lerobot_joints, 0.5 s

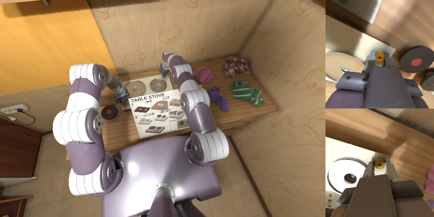R joints 1 81 5 34 1 46 -31, 690 -200 76, 25 0 -97, 47 -87 12, 37. L joints -7 46 29 76 0 29 -157, 501 133 70, 0 0 -100, -28 96 0, 27. Torso joints 770. Base. Camera 8 -15 827, 46 -11 -88, -23 -97 0
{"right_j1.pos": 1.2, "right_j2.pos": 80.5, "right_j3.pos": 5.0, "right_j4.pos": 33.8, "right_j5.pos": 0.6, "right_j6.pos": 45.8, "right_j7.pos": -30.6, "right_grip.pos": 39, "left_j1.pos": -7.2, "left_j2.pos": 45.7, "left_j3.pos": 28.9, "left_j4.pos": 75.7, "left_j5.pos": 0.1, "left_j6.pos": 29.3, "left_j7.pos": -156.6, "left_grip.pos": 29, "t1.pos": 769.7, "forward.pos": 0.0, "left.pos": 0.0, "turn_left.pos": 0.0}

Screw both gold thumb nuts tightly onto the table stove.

{"right_j1.pos": 1.2, "right_j2.pos": 80.7, "right_j3.pos": 5.0, "right_j4.pos": 33.7, "right_j5.pos": 0.6, "right_j6.pos": 45.8, "right_j7.pos": -24.4, "right_grip.pos": 17, "left_j1.pos": -7.1, "left_j2.pos": 45.7, "left_j3.pos": 28.9, "left_j4.pos": 75.7, "left_j5.pos": 1.0, "left_j6.pos": 29.3, "left_j7.pos": -157.5, "left_grip.pos": 17, "t1.pos": 769.7, "forward.pos": 0.1, "left.pos": 0.1, "turn_left.pos": 0.0}
